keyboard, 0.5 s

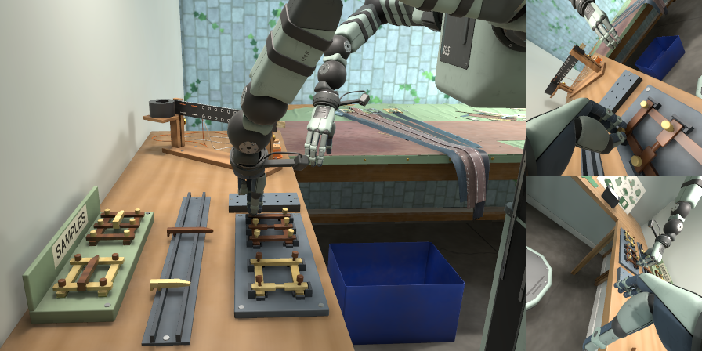R 145 331 1063, 1 100 0, -38 1 -92, 81, tips 13 -10 103, 18 89 104, 3 90 105, -11 90 102. L -14 358 814, -1 100 0, 5 0 -100, 0, tips 11 -33 103, 21 -45 106, 4 -40 103, -8 -36 47. Base. Camera 399, 0 34 94, 100 -1 0

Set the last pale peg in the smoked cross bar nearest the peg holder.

L> f1 s1
